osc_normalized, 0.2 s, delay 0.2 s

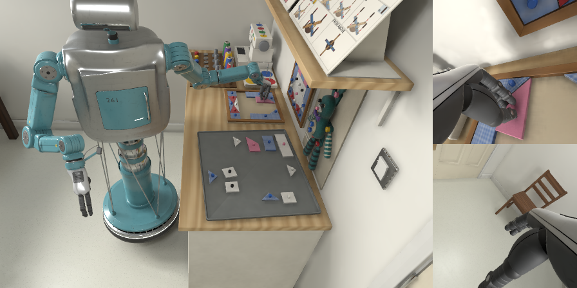R 422 -185 46, 0 0 -100, 100 0 0, 96, tips 15 -12 123, 21 106 124, 4 106 125. L -94 768 36, 4 2 -100, 46 -89 0, 6, tips 15 -34 125, 24 -54 126, 6 -56 125. Base. Camera 1211 4 986, -69 26 -67, 30 95 6

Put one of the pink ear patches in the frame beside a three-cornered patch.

[0.000, 0.000, 0.000, 0.000, 0.000, 0.000, -1.00, 0.000, 0.000, 0.000, 0.000, 0.000, 0.000, 0.000, 0.000, 0.000, 0.000, 0.000, 0.000, 0.000, 0.000, 0.000, 0.86, -0.013, 0.053, 0.012, 0.010, -0.040, 0.012, 0.001, -0.023, 0.006, 0.000, 0.000, 0.000]
